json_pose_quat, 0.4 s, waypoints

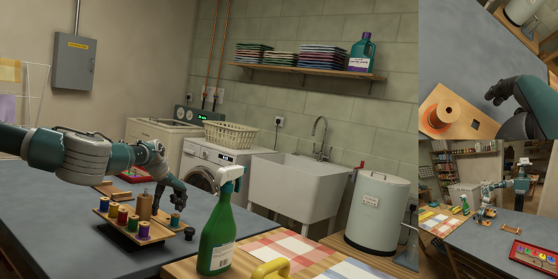R 689 -255 42, 1 -2 -100, 100 -3 1, 82, tips 15 -2 125, 24 95 126, 6 95 125, -10 40 66, -21 39 60. Base. Camera -58 -1075 454, 73 67 -15, 68 -72 15
{"arm": {"position": [0.689, -0.255, 0.042], "rotation": [0.011, 0.717, 0.697, -0.005], "gripper": 0.082, "thumb": [0.015, -0.002, 0.125], "index": [0.024, 0.095, 0.126], "middle": [0.006, 0.095, 0.125], "ring": [-0.010, 0.040, 0.066], "little": [-0.021, 0.039, 0.060]}, "base": [0.000, 0.000, 0.000]}

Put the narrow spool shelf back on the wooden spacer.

{"arm": {"position": [0.689, -0.254, 0.010], "thumb": [0.015, -0.001, 0.125], "index": [0.024, 0.094, 0.126], "middle": [0.006, 0.094, 0.125], "little": [-0.021, 0.039, 0.059]}}
